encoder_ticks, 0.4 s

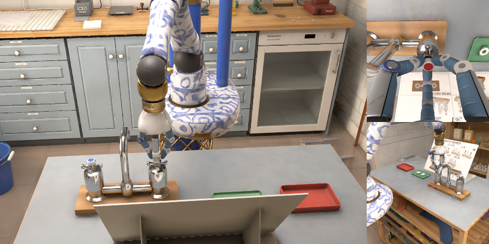R joints 21 29 9 89 -5 62 -71, 542 -125 997, 1 0 -100, 50 86 0, 13, tips 0 -14 146, 13 8 146, -13 7 145. Torso joints 531. Base. Camera 1412 -102 1616, -86 5 -51, 6 100 -1
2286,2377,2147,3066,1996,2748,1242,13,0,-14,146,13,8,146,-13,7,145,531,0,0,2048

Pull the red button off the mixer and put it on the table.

2285,2352,2150,3065,1999,2773,1244,0,0,7,133,-15,-9,125,13,-6,127,531,0,0,2048
